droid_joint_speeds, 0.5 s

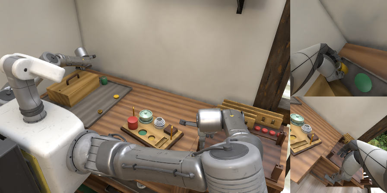R joints 42 122 -56 122 -82 31 -163, 447 -442 176, 0 0 -100, 100 9 0, 70, tips 12 8 134, 25 94 136, 6 94 135, -11 94 131. L joints 81 48 -116 40 84 -52 86, 827 590 49, 2 4 -100, -47 -88 -4, 29, tips 15 -26 134, 26 -71 136, 7 -72 135, -11 -43 70. Torso joints 643. Base. Camera -247 -572 866, 71 41 -57, 49 -87 -2

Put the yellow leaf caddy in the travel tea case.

[0.01, 0.00, -0.02, 0.00, -0.01, 0.00, 0.01, 0.33, 0.000, 0.000, 0.000, 0.000, 0.000, 0.000, 0.000, 0.000, 0.000, 0.000, 0.000, 0.000, 0.19, 0.12, -0.07, 0.20, 0.03, -0.09, 0.01, 0.88, -0.001, -0.002, -0.001, 0.000, 0.002, 0.000, -0.002, 0.004, -0.001, 0.000, 0.000, -0.008, 0.003, 0.000, 0.000, 0.000]
